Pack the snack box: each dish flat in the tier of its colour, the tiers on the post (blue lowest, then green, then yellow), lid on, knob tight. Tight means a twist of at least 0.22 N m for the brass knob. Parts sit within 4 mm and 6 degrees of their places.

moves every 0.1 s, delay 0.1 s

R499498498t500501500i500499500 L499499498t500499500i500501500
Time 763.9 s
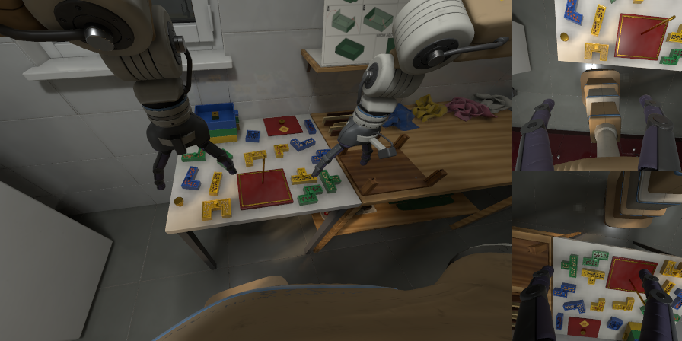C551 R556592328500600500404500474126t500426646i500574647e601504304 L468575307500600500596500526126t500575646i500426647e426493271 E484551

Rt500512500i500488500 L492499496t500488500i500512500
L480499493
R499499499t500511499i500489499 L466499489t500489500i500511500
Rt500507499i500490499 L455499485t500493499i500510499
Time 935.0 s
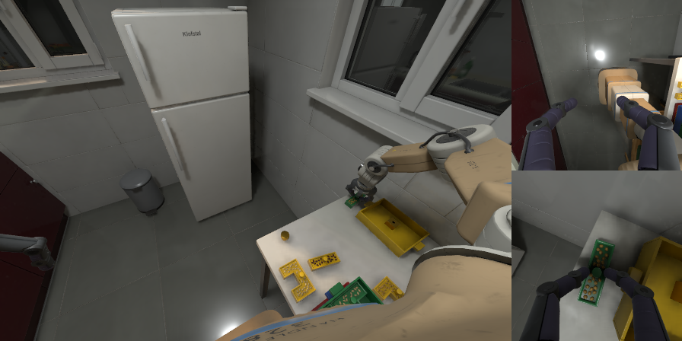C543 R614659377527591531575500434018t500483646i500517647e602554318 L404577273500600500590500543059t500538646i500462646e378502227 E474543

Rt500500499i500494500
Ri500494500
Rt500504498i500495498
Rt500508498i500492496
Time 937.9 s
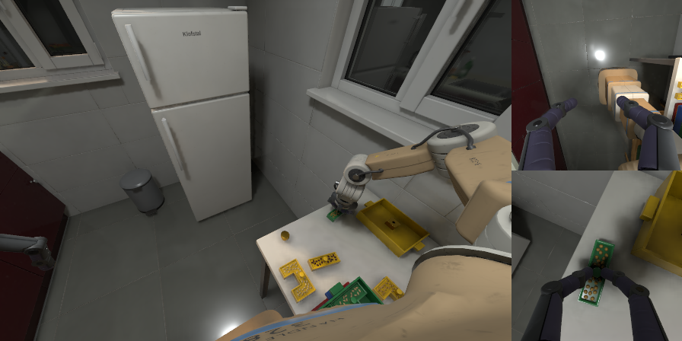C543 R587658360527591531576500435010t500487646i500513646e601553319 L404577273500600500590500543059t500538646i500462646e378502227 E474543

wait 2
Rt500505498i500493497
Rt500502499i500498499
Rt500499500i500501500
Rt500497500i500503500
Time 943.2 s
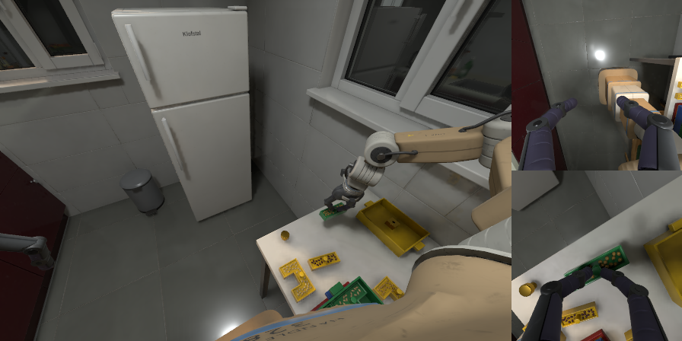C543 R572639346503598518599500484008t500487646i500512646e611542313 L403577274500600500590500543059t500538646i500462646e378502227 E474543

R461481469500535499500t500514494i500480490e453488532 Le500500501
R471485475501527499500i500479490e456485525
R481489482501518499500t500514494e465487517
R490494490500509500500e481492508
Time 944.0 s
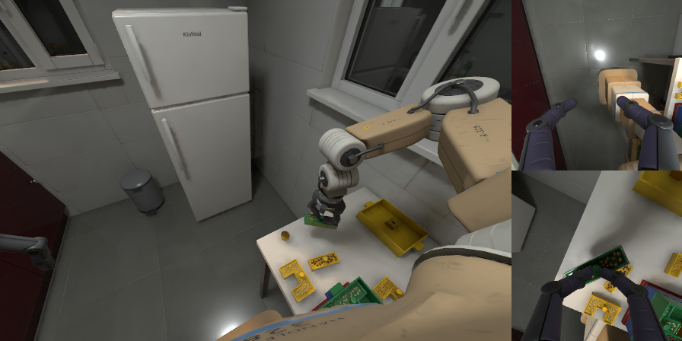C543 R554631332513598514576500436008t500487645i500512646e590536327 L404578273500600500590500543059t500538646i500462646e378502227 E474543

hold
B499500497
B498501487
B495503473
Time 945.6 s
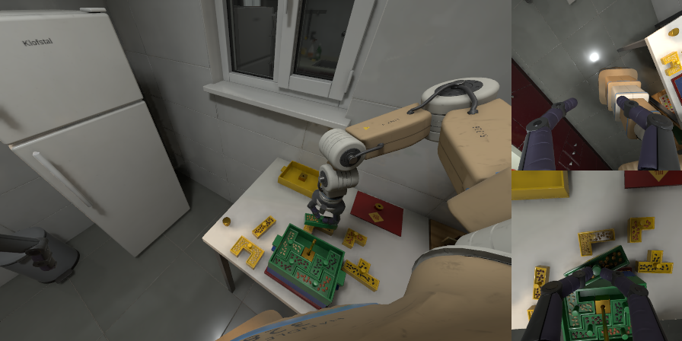C543 R554631332513598514577500436008t500487645i500512646e590536327 L404578274500600500590500543059t500538646i500462646e378502228 E474543

B498502487
hold
hold
hold
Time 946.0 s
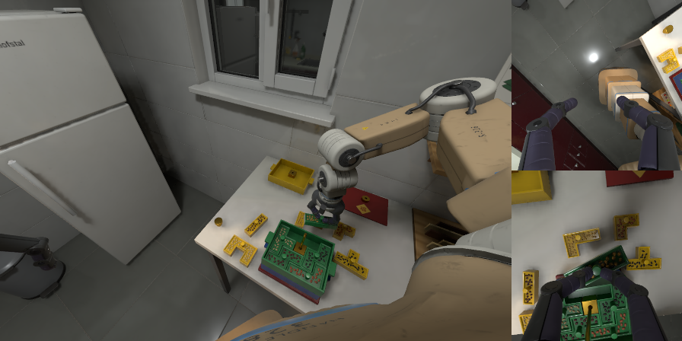C543 R554631332513598514577499436008t500487645i500512646e589536327 L404578274500600500590500543059t500538646i500462646e378502227 E474543

hold
R495497494501504499500e487495505
R488495490502509498500e471490510
R480493484502515499500e463490511
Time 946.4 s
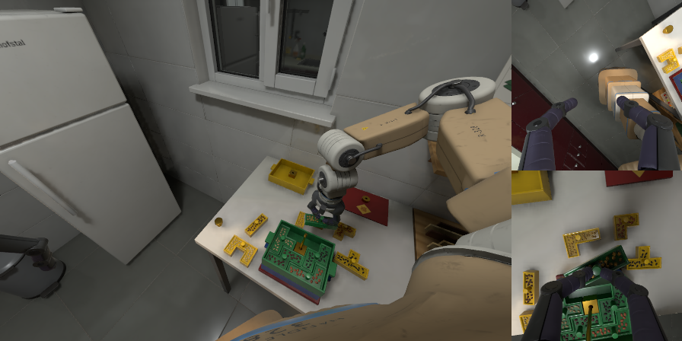C543 R554631331514598514575499434008t500487645i500512646e587535328 L404578273500600500590500543059t500538646i500462646e378502227 E474543

R474495479502519501500e458491509
R472501476501518501500e452495507
R474507478500514500500e455502505
R484512486499508499500
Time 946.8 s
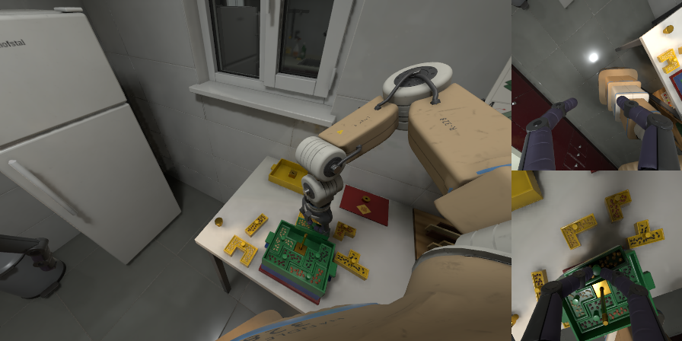C543 R544630324518598513557501418008t500487645i500512646e570531332 L404578273500600500590500543059t500538646i500462646e378502227 E474543

R493513493499504500500
R499508498
Rt500510496i500486494
R501499499t500506498i500491497
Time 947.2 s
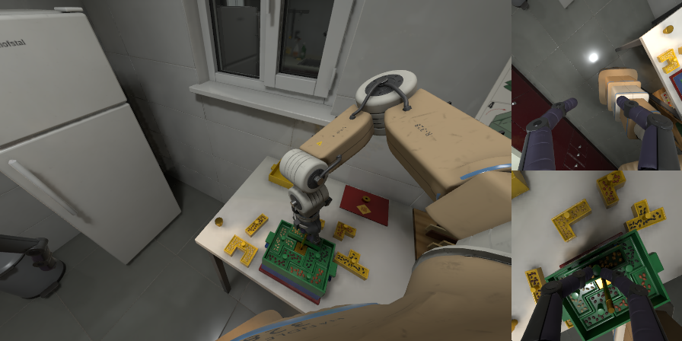C543 R539635320519598511551500414008t500487645i500512646e562535333 L404578273500600500590500543059t500538646i500462646e378502227 E474543

hold
hold
hold
R501499499
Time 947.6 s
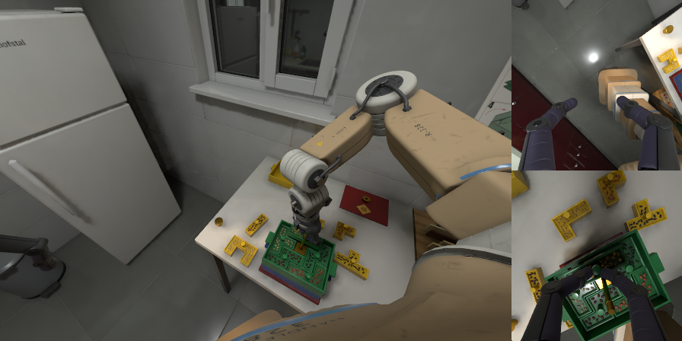C543 R539636320519598511551500414009t500487646i500512647e562535333 L404578273500600500590500543059t500538646i500462646e378502227 E474543

R502499499
hold
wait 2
R501501502501499499500
R502504504
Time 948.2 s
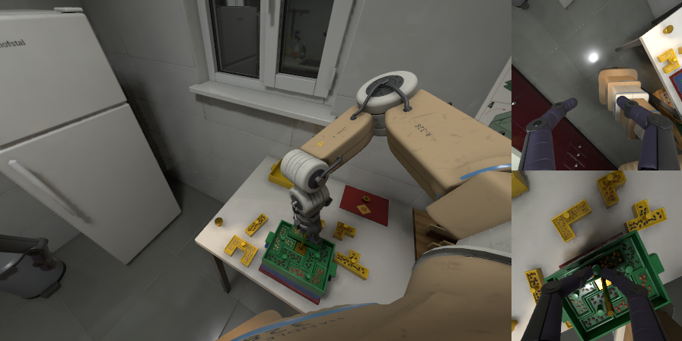C543 R540636320519598511551500414009t500487646i500512647e562535333 L404578273500600500590500543059t500538646i500462646e378502227 E474543

R502506502
R501508500
R501510500
R501512500t500508497i500488495
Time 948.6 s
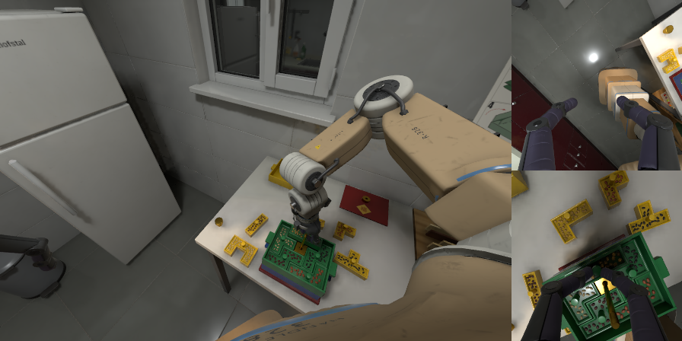C543 R540639322520597512551500414009t500487646i500512647e562539333 L404578273500600500590500543059t500538646i500462646e378502227 E474543

R501511499t500507497i500489495
R501508499t500506498i500490496
hold
hold
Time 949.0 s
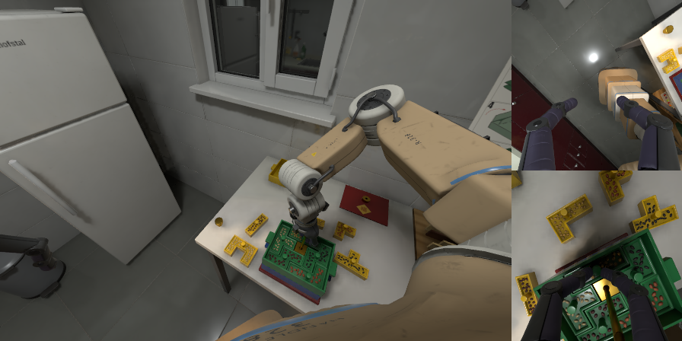C543 R540644321520597512551500414009t500487646i500512646e561541333 L404578273500600500590500543059t500538646i500462646e378502227 E474543

Rt500508497i500488495
Rt500506497i500490496
Rt500505498i500493497
Rt500501499i500497499
Rt500499500i500501500
Rt500497500i500503500
Rt500495500i500505500
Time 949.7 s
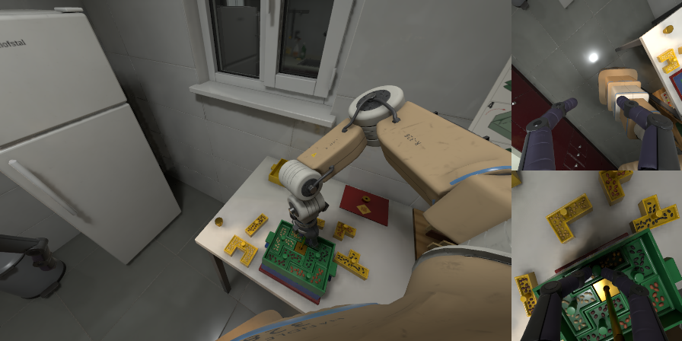C543 R540644321520597512551500414012t500485646i500514647e561542333 L404578273500600500590500543059t500538646i500462646e378502227 E474543

hold
hold
hold
R500498499i500501500
R501491499
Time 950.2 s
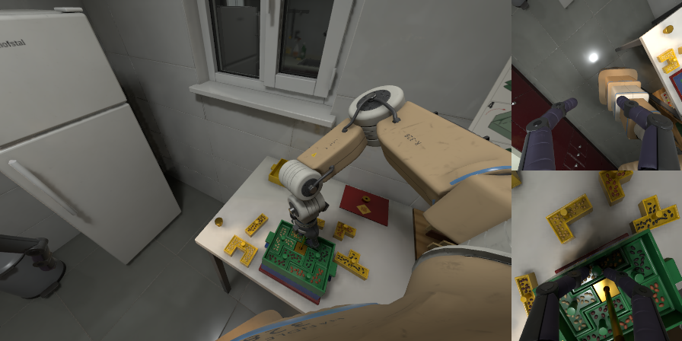C543 R540644321520597512551500414020t500481646i500518647e561542333 L404578273500600500590500543059t500538646i500462646e378502227 E474543

R502483502500499499500
R508477511500498496500
R515478522501496493500t500493500i500506500
R522490532502495492500t500487500i500513500
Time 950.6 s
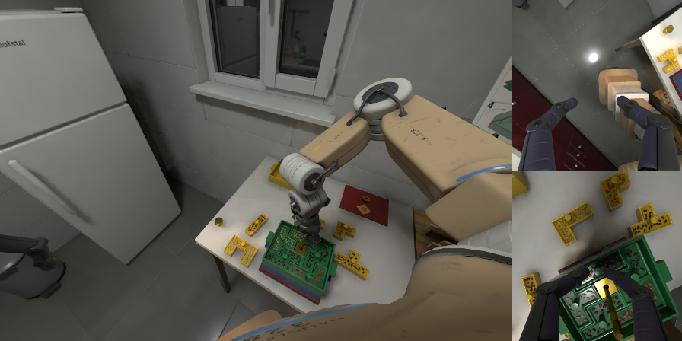C543 R542638324522597512553499415021t500481646i500518647e563537333 L404578273500600500590500543059t500538646i500462646e378502227 E474543

R526503538502495491500e507497500
R529509542503495492500
R528510542505495495500
R529512542506495497500e519512499
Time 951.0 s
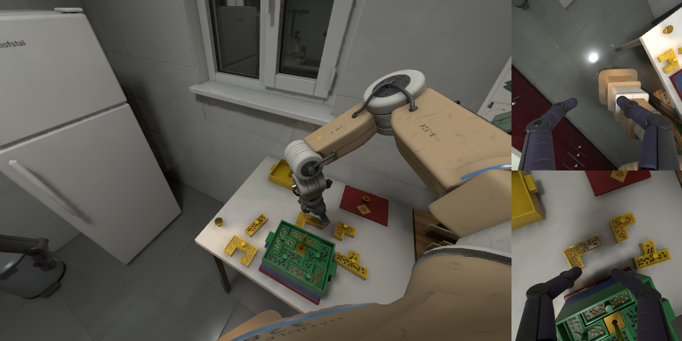C543 R552638340532593516558494419045t500469646i500530647e567535333 L404578273500600500590500543059t500538646i500462646e378502227 E474543

R528512541507496498500e522516497
R529512541507496498500e525520496
R529512542507495499500e525522494
R529512542507495499500e523522493
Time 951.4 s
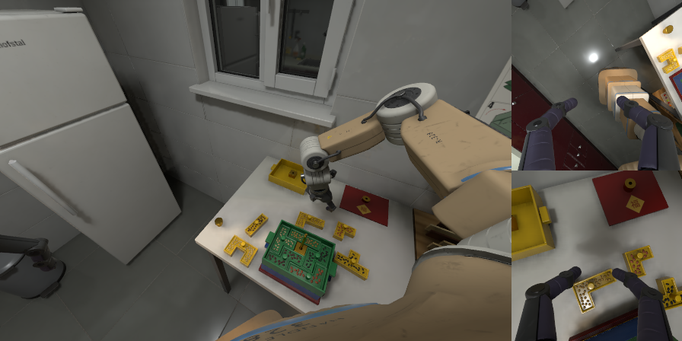C543 R566644360535590527564498423047t500468646i500531647e579543331 L404578273500600500590500543059t500538646i500462646e378502227 E474543

R529512542507495498500e518521493
R527511540506494498500e512518494
R524511536505493498500e506515496
R518508527503493497500
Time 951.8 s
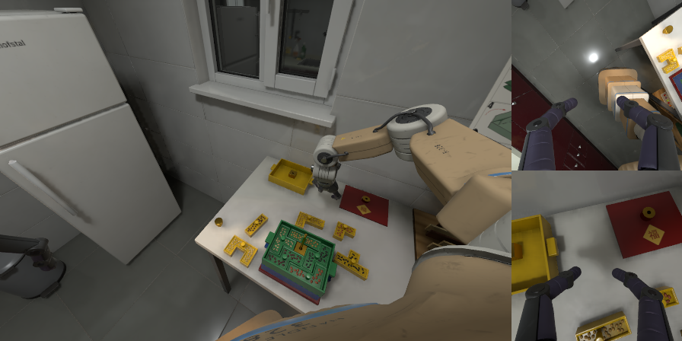C543 R576649376535587535569502427047t500468646i500531647e583549328 L404578273500600500590500543059t500538646i500462646e378502227 E474543

R512504518502493496500
R505501508
hold
R499499498500499500500
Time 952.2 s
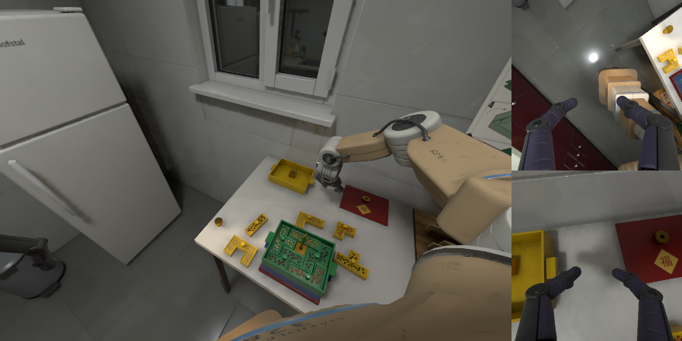C543 R582651385535585540575500433047t500468646i500531647e583552328 L404578273500600500590500543059t500538646i500462646e378502227 E474543

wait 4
R500498498
hold
R499498498
R499498498
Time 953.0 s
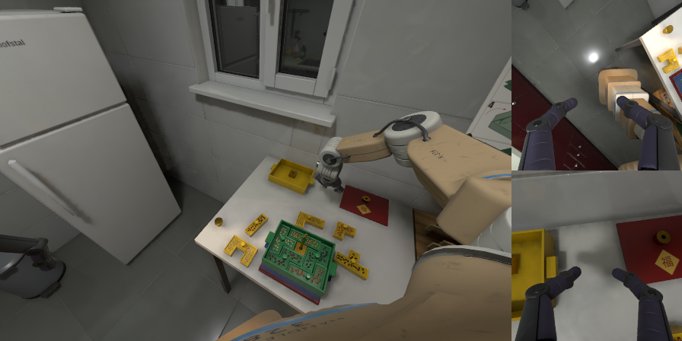C543 R582651385535585540575500434047t500468646i500531647e583552328 L404578273500600500590500543059t500538646i500462646e378502227 E474543

hold
hold
B502499504
B510497515
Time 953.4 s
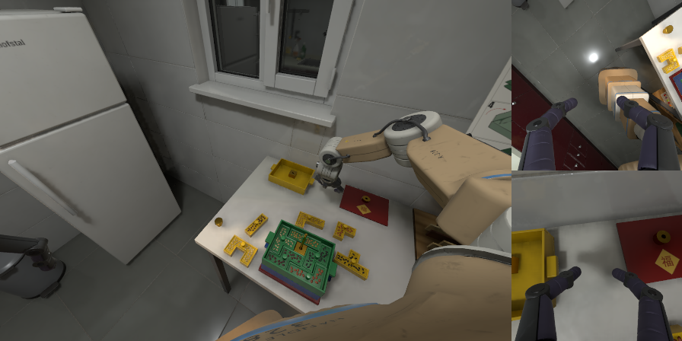C543 R582651385535585540575500434047t500468646i500531647e583552328 L404578273500600500590500543059t500538646i500462646e378502227 E474543

B520495530
B528493542
B531491547
B530492545
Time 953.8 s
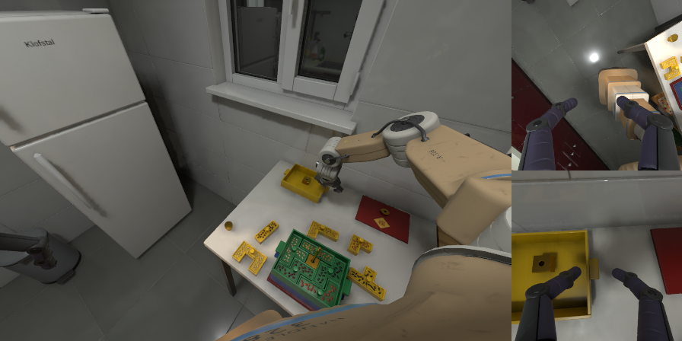C543 R582652385535585540575500434047t500468646i500531647e584552326 L403578274500600500590500543059t500538646i500462646e378502228 E474543

B525493538
B516496525
hold
hold
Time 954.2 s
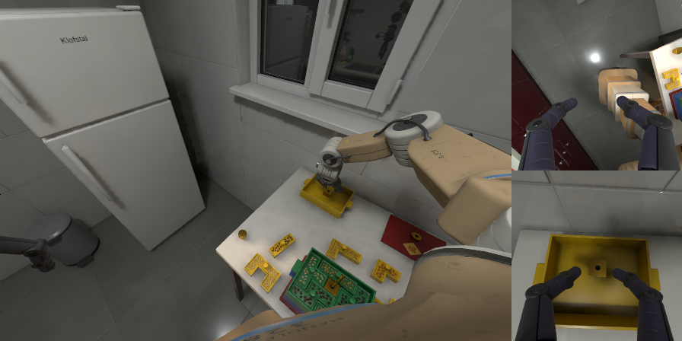C543 R582652384535585540575500434047t500468646i500531647e584552326 L404578272500600500590500543059t500538646i500462646e378502225 E474543

hold
hold
hold
hold
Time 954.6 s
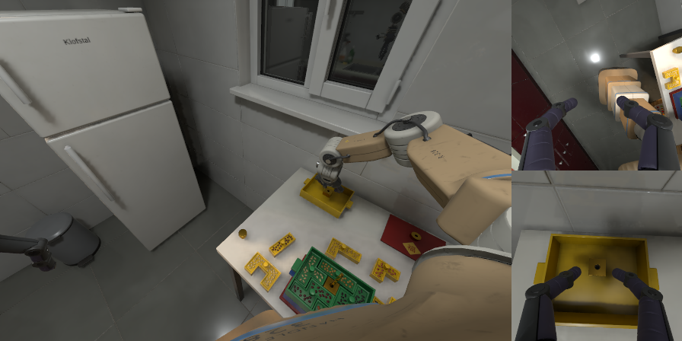C543 R582651385535585540575500434047t500468646i500531647e583552328 L404578273500600500590500543059t500538646i500462646e378502227 E474543

hold
hold
hold
hold
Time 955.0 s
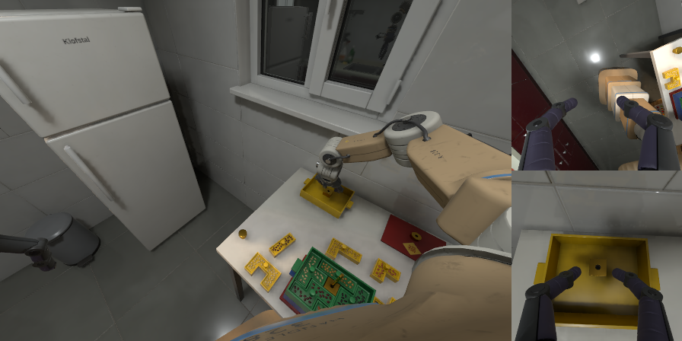C543 R582651385535585540575500434047t500468646i500531647e583552328 L404578273500600500590500543059t500538646i500462646e378502227 E474543

R502508499
R503517499500501500500
R502518499
R501515498
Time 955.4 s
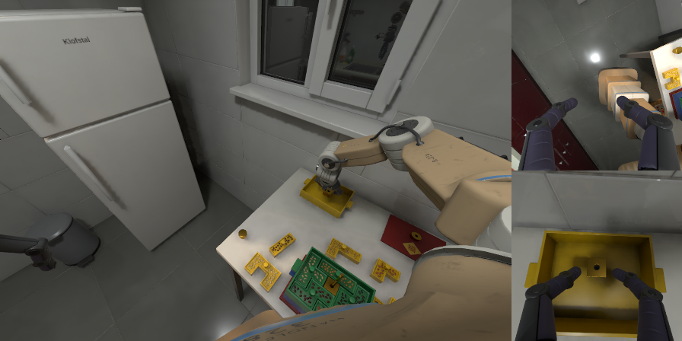C543 R583656385536585539574500433047t500468646i500531647e582555328 L404578273500600500590500543059t500538646i500462646e378502227 E474543

R500514498
R500513498
R500508499
hold
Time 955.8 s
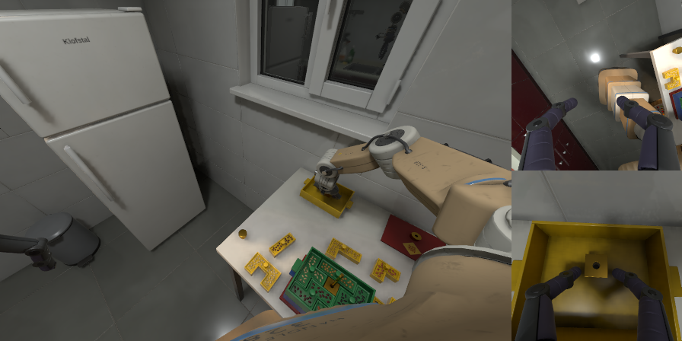C543 R583663385536585539574500433047t500468646i500531647e579560328 L404578273500600500590500543059t500538646i500462646e378502227 E474543

hold
Rt500504500i500495500
hold
Rt500505500i500495500
Rt500504500i500495500
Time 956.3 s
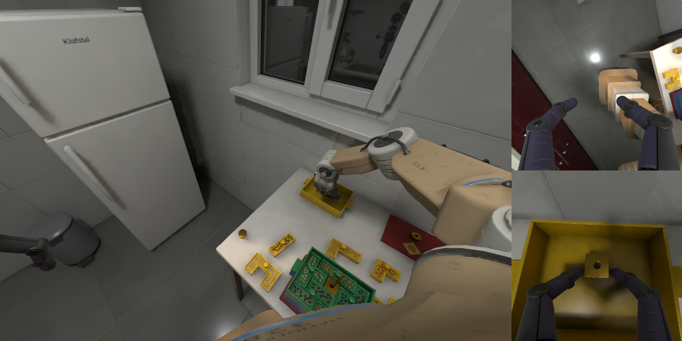C543 R583663385535585540575500433040t500471646i500528647e578561327 L404578273500600500590500543059t500538646i500462646e378502227 E474543

Rt500504500i500495500
Rt500504500i500495500
Rt500504500i500495500
Rt500506498i500490497
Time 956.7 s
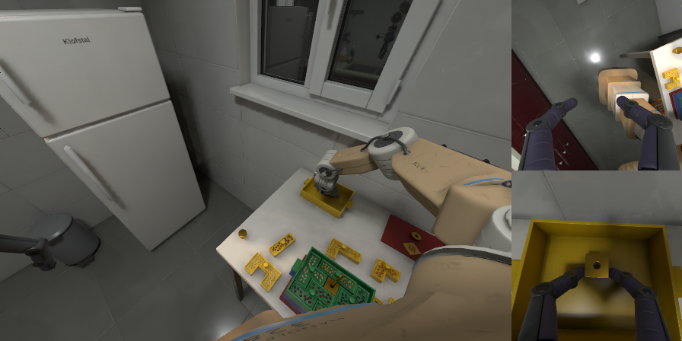C543 R583663385535585540575500433031t500475646i500524647e578561327 L404578273500600500590500543059t500538646i500462646e378502227 E474543

Rt500518493i500472488
R500498498t500529486i500458476
Rt500531484i500456473
Rt500532484i500455473
Rt500531485
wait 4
R499497499
hold
hold
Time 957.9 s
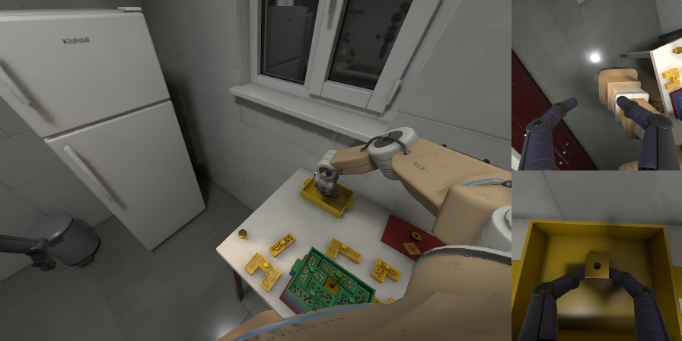C543 R583663385535585540575500433028t500478645i500522646e578561327 L404578273500600500590500543059t500538646i500462646e378502227 E474543

R500497499
hold
R500496499
R499489498
R497480496
R491471491
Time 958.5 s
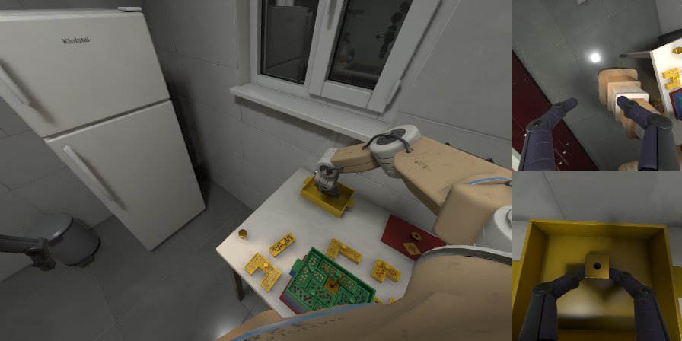C543 R583661385535585540574500433028t500478645i500522646e579560327 L404578273500600500590500543059t500538646i500462646e378502227 E474543

R483464484501500501500
R473465477501500502500
R467469471501499502500
R462474467501498501500
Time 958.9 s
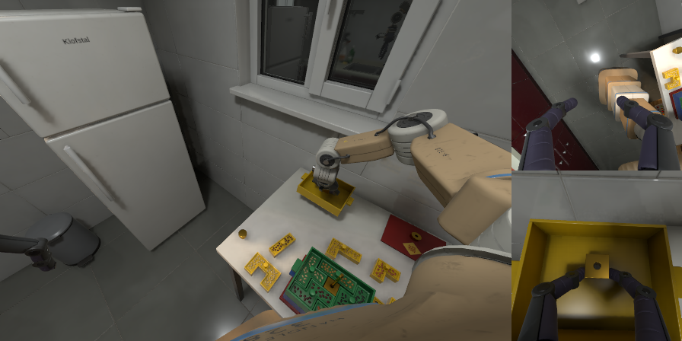C543 R572646376533585541575503434028t500478645i500522646e584549328 L404578273500600500590500543059t500538646i500462646e378502227 E474543

R462477466501497501500
R461477466500495501500e477489507
R461477466499494500500e467483509
R461476465499493499500e458476510
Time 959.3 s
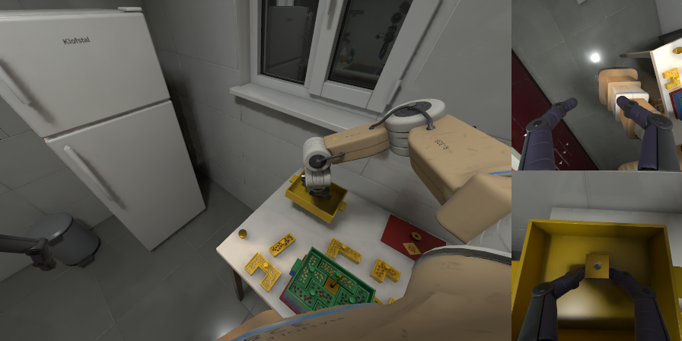C543 R558638364529585544579505439028t500478645i500522646e580546330 L404578273500600500590500543059t500538646i500462646e378502227 E474543

R462476465498491499500e453470505
R463476465498490498500e448466502
R463475465498490498500e443464496
R464475465499489498500e439462488
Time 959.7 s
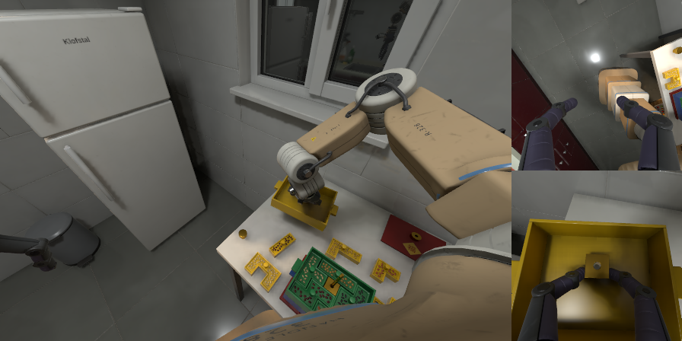C543 R540627348523585547588503452027t500478645i500522646e556530332 L404578273500600500590500543059t500538646i500462646e378502227 E474543

R465476465499489497500e441463482
R467477467499490497500e446467476
R469479469499491498500e455471474
R477484476500494499500e469483480
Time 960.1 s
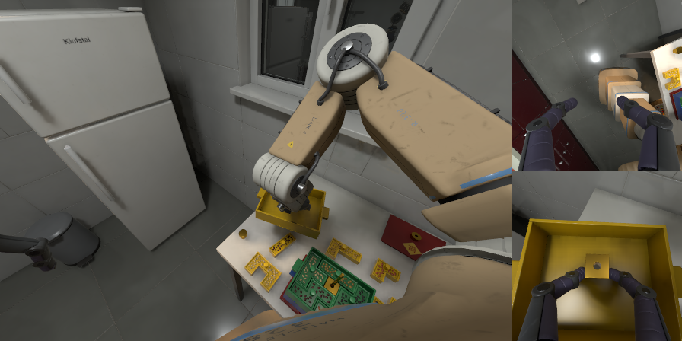C543 R527619337519585550593500464027t500478645i500522646e537519326 L404578273500600500590500543059t500538646i500462646e379502227 E474543

R485489483500496500500e482491487
R493494491e492495493
Re499499498
hold
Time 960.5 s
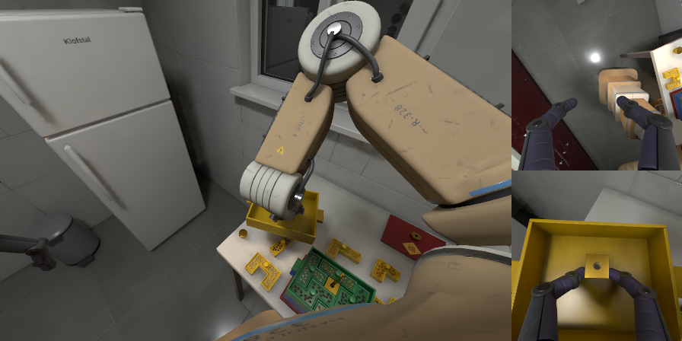C543 R521615331517585551595500469027t500478645i500522646e528513319 L404578273500600500590500543059t500538646i500462646e379502227 E474543

hold
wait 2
R502499499
R502500500
R502500500
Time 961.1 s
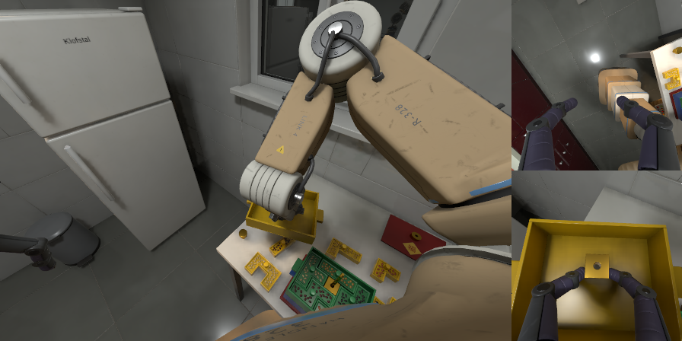C543 R521615331517585550595500469027t500478645i500522646e528513320 L404578273500600500590500543059t500538646i500462646e379502227 E474543

hold
hold
hold
B496502492
B489506478
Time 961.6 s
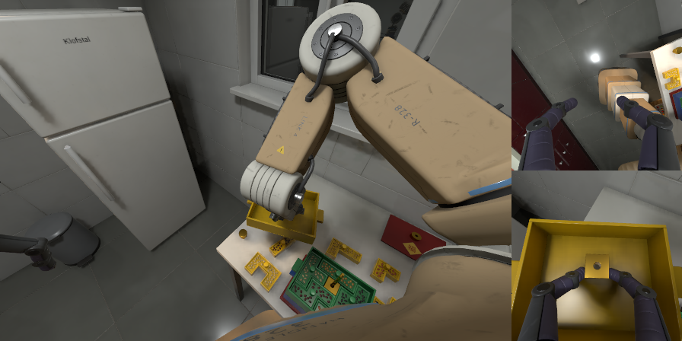C543 R521616332517585550595500469027t500478645i500522646e528514320 L404578273500600500590500543059t500538646i500462646e379502227 E474543

B480511462
B473515448
B469518438
B466520432
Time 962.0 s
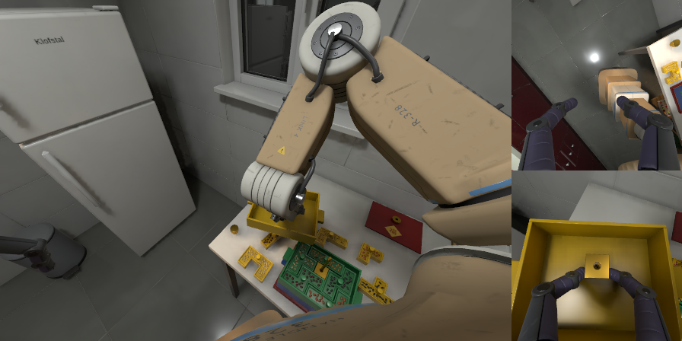C543 R522616331517585550595500469027t500478645i500522646e528513319 L404578273500600500590500543059t500538646i500462646e378502226 E474543

B466520432
B468518436
B471516444
B478512458
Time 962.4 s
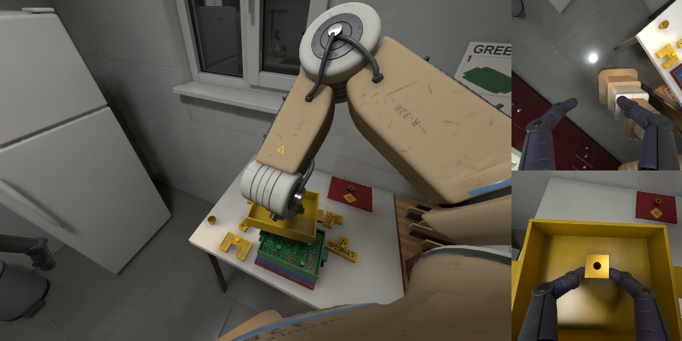C543 R521616332517585550595500469027t500478645i500522646e528514320 L404578274500600500590500543059t500538646i500462646e378502228 E474543

B485508472
B495503489
hold
hold
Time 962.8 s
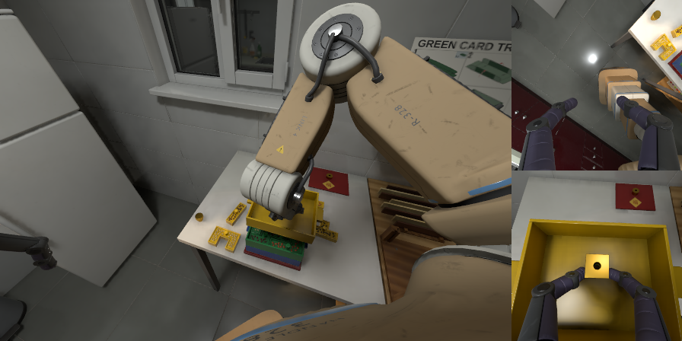C543 R521616332517585551595500469027t500478645i500522646e528514321 L403578274500600500590500543059t500538646i500462646e378502229 E474543

hold
hold
hold
hold
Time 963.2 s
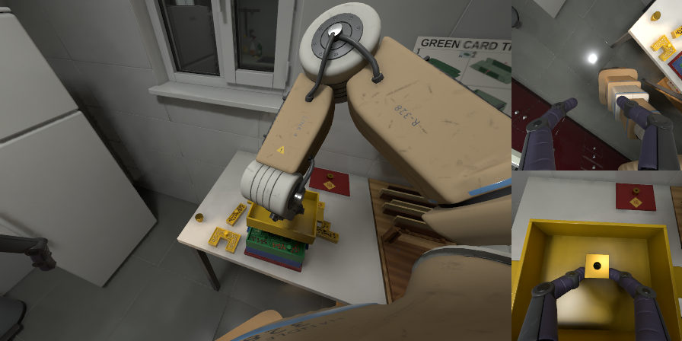C543 R521616331517585550595500469027t500478645i500522646e528514320 L404578273500600500590500543059t500538646i500462646e379502227 E474543

hold
R499501500499500500500
R497504499499499500500
R497506498499499500500
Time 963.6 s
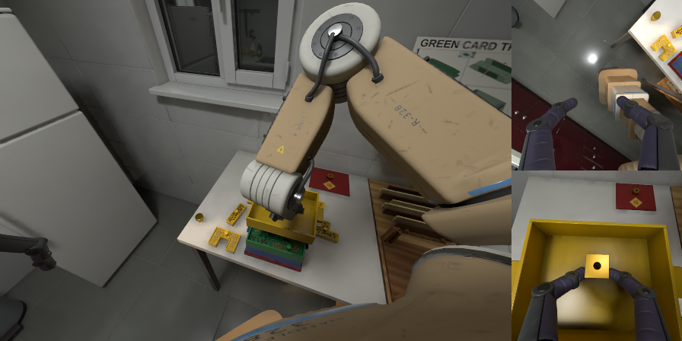C543 R521616332517585550595500469027t500478645i500522646e528514320 L404578273500600500590500543059t500538646i500462646e379502227 E474543

R498507498
R500507499
R501506499
R501503499
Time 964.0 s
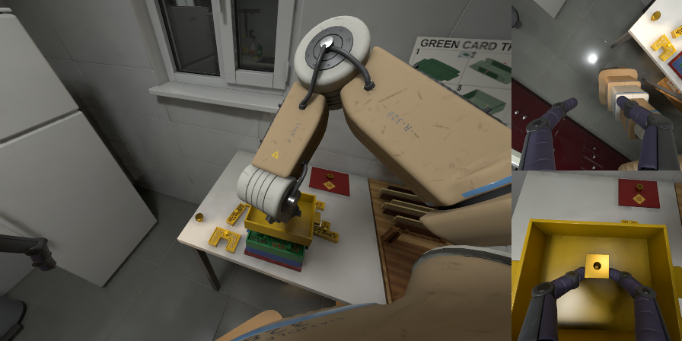C543 R520620332517585549595499470027t500478645i500522646e527517321 L404578273500600500590500543059t500538646i500462646e379502227 E474543

hold
hold
R502509498
R502522498
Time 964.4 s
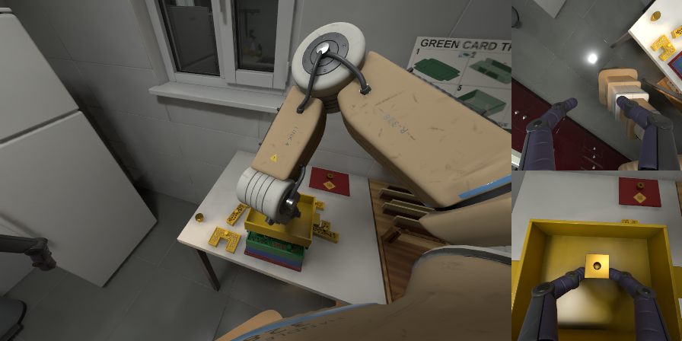C543 R520621332516585549595499470027t500478645i500522646e527518321 L404578273500600500590500543059t500538646i500462646e379502227 E474543

R501530498
R501531498
R501523498
R501514498
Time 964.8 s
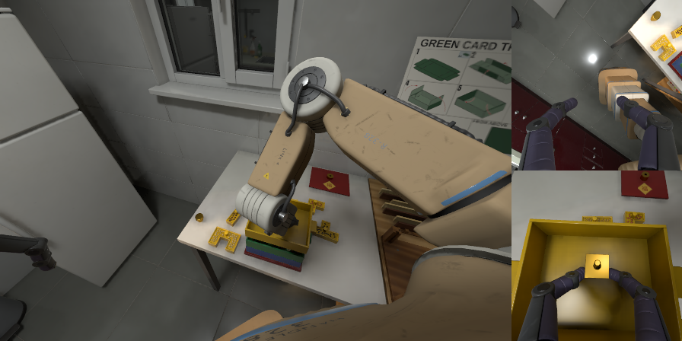C543 R520633331517585549595499470027t500478645i500522646e524529322 L404578273500600500590500543059t500538646i500462646e379502227 E474543

R501509499
R501506499
R501503499
hold
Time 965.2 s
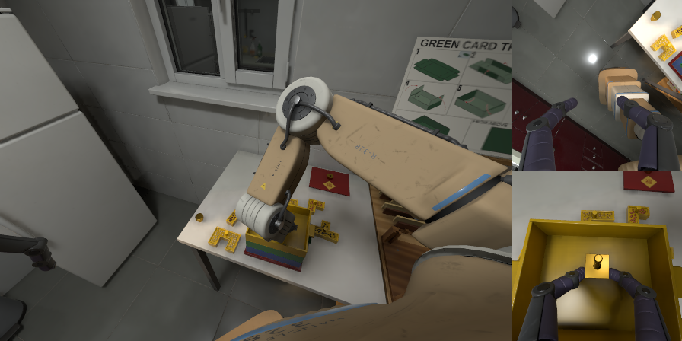C543 R520638331517585549595499470027t500478645i500522646e523535322 L404578273500600500590500543059t500538646i500462646e379502227 E474543

hold
Rt500516494i500474490
Rt500499500i500499500
Rt500498500i500502500
Rt500496500i500504500
Rt500494500i500506500
R502500499t500493501i500507500
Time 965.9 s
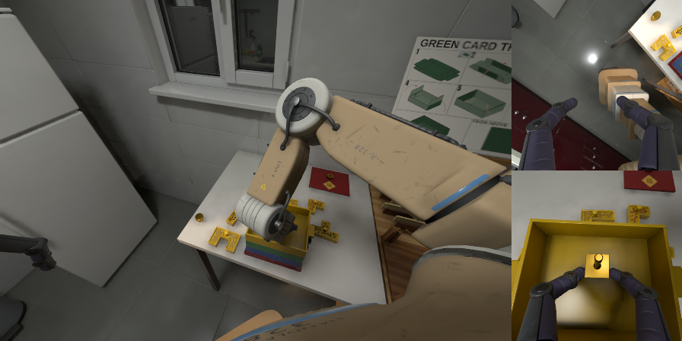C543 R520638331516585549595499470033t500475645i500525646e523535322 L404578273500600500590500543059t500538646i500462646e379502227 E474543

Rt500496501i500505500
Ri500502500
R501494499
R500486499
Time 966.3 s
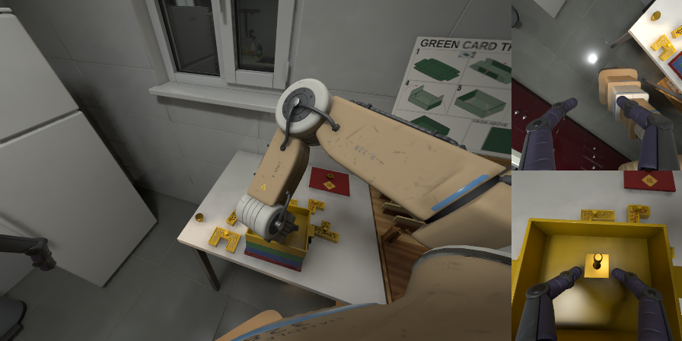C543 R520638331516585549595499470045t500469646i500531646e523534322 L404578273500600500590500543059t500538646i500462646e379502227 E474543

R494477498499500501500
R485470496498500502500
R471471496495499502500t500511500i500488500e501470494
R458479498492497501500t500508498i500489497
